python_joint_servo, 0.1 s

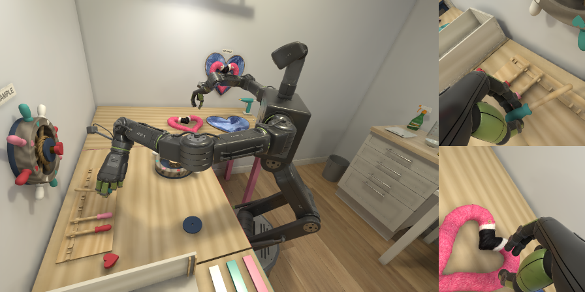R joints 89 67 -82 120 56 -91 81, 472 -320 148, 0 0 -100, 87 -50 0, 28, tips 15 26 124, 23 69 125, 7 69 125, -10 41 66, -21 39 60. L joints 89 42 -97 68 57 -99 131, 586 427 77, 18 4 -98, 23 -97 0, 13, tips 15 -33 124, 24 -60 125, 7 -61 125, -10 -40 59, -21 -40 54. Torso joints 374. Base. Camera 198 861 609, 6 -85 -52, -98 -16 15
right.servo_j([1.549, 1.165, -1.429, 2.098, 0.985, -1.593, 1.415])
right.gripper.move(0.028)
right.move_thumb(0.015, 0.026, 0.124)
right.move_index(0.023, 0.069, 0.125)
right.move_middle(0.007, 0.069, 0.125)
right.move_ring(-0.010, 0.041, 0.066)
right.move_little(-0.021, 0.039, 0.060)
left.servo_j([1.552, 0.741, -1.696, 1.181, 1.003, -1.723, 2.292])
left.gripper.move(0.013)
left.move_thumb(0.015, -0.033, 0.124)
left.move_index(0.024, -0.060, 0.125)
left.move_middle(0.007, -0.061, 0.125)
left.move_ring(-0.010, -0.040, 0.059)
left.move_little(-0.021, -0.040, 0.054)
torso.move(0.374)
base.move(0.000, 0.000, 0.000)

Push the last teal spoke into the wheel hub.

right.servo_j([1.549, 1.164, -1.430, 2.096, 0.985, -1.592, 1.415])
right.move_thumb(0.014, 0.025, 0.125)
right.move_middle(0.007, 0.069, 0.124)
right.move_little(-0.022, 0.039, 0.059)
left.servo_j([1.601, 0.830, -1.688, 1.356, 0.960, -1.642, 2.101])
left.gripper.move(0.000)
left.move_thumb(0.017, -0.049, 0.119)
left.move_index(0.022, -0.052, 0.123)
left.move_middle(0.006, -0.053, 0.122)
left.move_ring(-0.010, -0.041, 0.057)
left.move_little(-0.021, -0.041, 0.052)
